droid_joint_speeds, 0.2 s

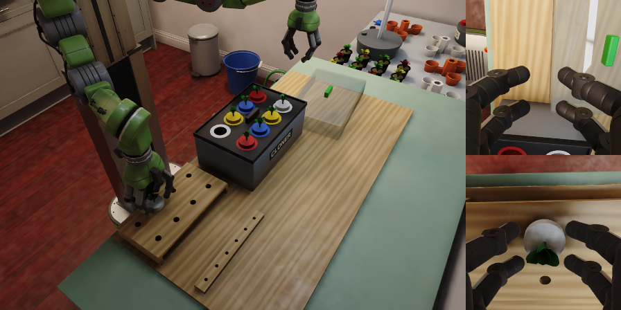R joints 21 -15 48 76 125 141 14, 438 -330 82, 0 1 -100, 0 100 1, 40, tips 19 -28 146, 18 28 146, -18 28 146, -18 -27 146. L joints 15 -11 83 40 120 148 -71, 502 311 199, 0 0 -100, 100 8 0, 25, tips 19 20 146, 18 -20 146, -18 -21 146, -18 21 146. Torso joints 813. Base. Camera 934 -642 774, -43 56 -71, 82 58 -3

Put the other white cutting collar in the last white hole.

[0.00, 0.05, -0.15, 0.01, 0.12, -0.16, 0.12, 0.68, 0.000, 0.000, 0.000, 0.000, 0.000, 0.000, 0.000, 0.000, 0.000, 0.000, 0.000, 0.000, 0.00, -0.01, 0.01, 0.00, 0.00, 0.00, 0.00, 0.80, 0.000, 0.000, 0.000, 0.000, 0.000, 0.000, 0.000, 0.000, 0.000, 0.000, 0.000, 0.000, 0.000, 0.000, 0.000, 0.00]
